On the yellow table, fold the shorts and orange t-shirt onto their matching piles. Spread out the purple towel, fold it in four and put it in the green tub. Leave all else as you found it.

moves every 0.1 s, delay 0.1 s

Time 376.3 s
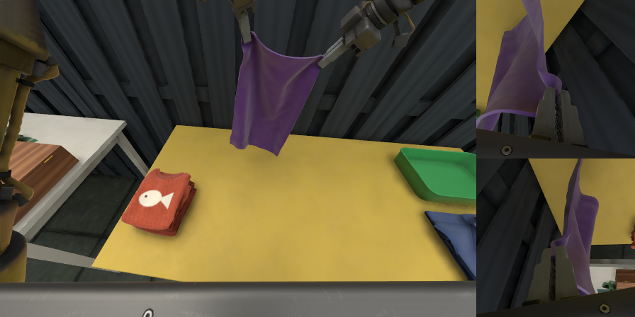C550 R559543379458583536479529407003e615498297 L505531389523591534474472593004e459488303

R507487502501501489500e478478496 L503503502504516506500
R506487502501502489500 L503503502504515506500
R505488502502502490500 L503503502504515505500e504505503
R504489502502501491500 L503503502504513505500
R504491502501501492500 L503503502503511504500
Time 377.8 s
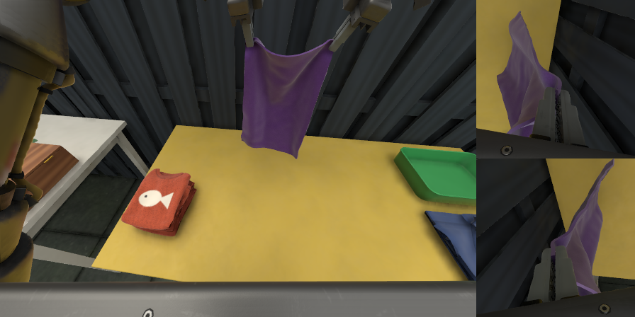C550 R563534381483590540484538409003e598484295 L507534391523591534516462591004e462491304

hold
hold
hold
hold
hold
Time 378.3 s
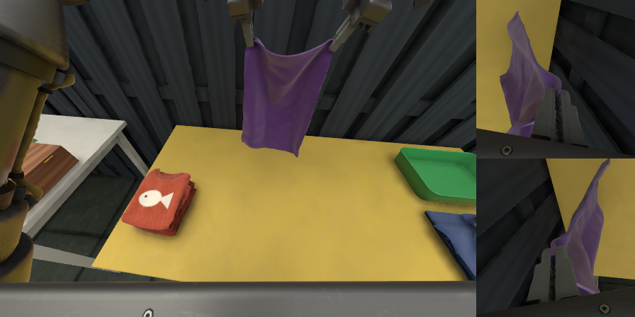C550 R563534381483590540484538409003e598484295 L507534391523591534516462591004e462491304

hold
hold
hold
hold
hold
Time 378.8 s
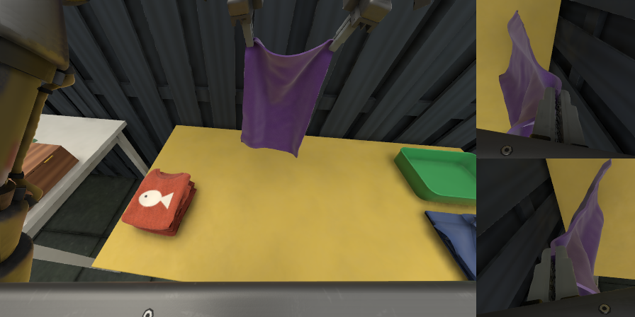C550 R563534381483590540484538409003e598484295 L507534391523591534516462591004e462491304

hold
hold
hold
hold
hold
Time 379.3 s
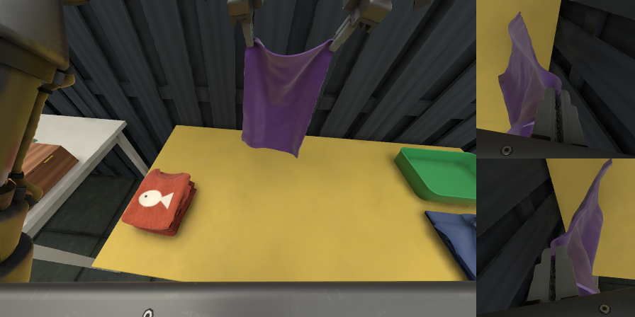C550 R563534381483590540484538409003e598484295 L507534391523591534516462591004e462491304

hold
hold
hold
hold
hold
